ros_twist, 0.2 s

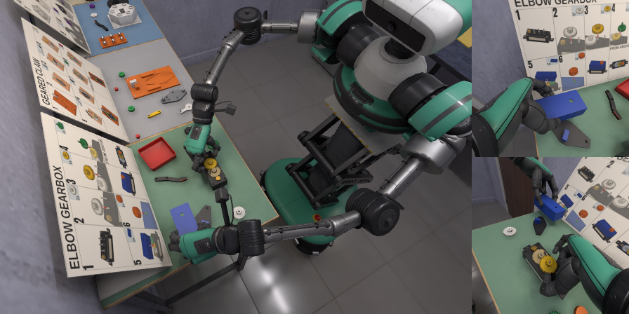R 588 -75 49, -18 32 -93, 87 49 0, 30, tips 16 16 107, 16 78 108, 6 43 74, -10 41 65, -21 39 59. L 734 104 81, 0 -56 -83, -100 0 0, 47, tips 14 -16 124, 24 -77 125, 7 -78 125, -10 -43 55, -22 -42 51. Base. Camera 753 334 795, -28 -45 -85, -88 47 5

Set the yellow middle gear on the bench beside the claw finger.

right_twist: {linear: {x: -0.002, y: 0.001, z: -0.015}, angular: {x: -0.01, y: 0.00, z: 0.03}}
right_gripper: {position: 0.030}
right_thumb: {thumb_x: 0.000, thumb_y: 0.000, thumb_z: 0.000}
right_index: {index_x: 0.000, index_y: 0.000, index_z: 0.000}
right_middle: {middle_x: 0.000, middle_y: 0.000, middle_z: 0.000}
right_ring: {ring_x: 0.000, ring_y: 0.000, ring_z: 0.000}
right_little: {little_x: 0.000, little_y: 0.000, little_z: 0.000}
left_twist: {linear: {x: 0.000, y: 0.000, z: 0.000}, angular: {x: 0.00, y: 0.00, z: 0.00}}
left_gripper: {position: 0.032}
left_thumb: {thumb_x: 0.009, thumb_y: -0.041, thumb_z: -0.030}
left_index: {index_x: -0.006, index_y: 0.026, index_z: -0.010}
left_middle: {middle_x: -0.004, middle_y: 0.026, middle_z: -0.014}
left_ring: {ring_x: 0.000, ring_y: 0.000, ring_z: 0.000}
left_little: {little_x: 0.000, little_y: 0.000, little_z: 0.000}
cmd_vel: {linear: {x: 0.000, y: 0.000}, angular: {z: 0.00}}
